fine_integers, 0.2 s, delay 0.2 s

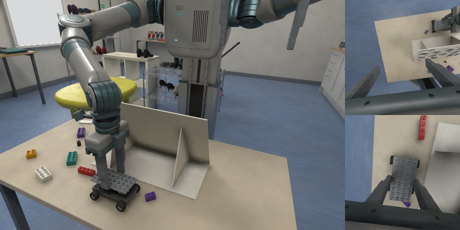R 675 -38 816, 0 0 -100, -100 0 0, 63. L 551 286 1215, 0 0 -100, 0 -100 0, 128. Base. Camera 1050 301 1249, -84 -34 -42, -39 92 3
67460,-3762,81555,22131,-22227,-3,6290,55081,28619,121537,31415,4,-31,12800,0,0,0

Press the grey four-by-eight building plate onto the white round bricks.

67430,-3721,81091,22207,-22295,11,4636,55088,28658,121528,31413,4,-45,12800,1,7,1
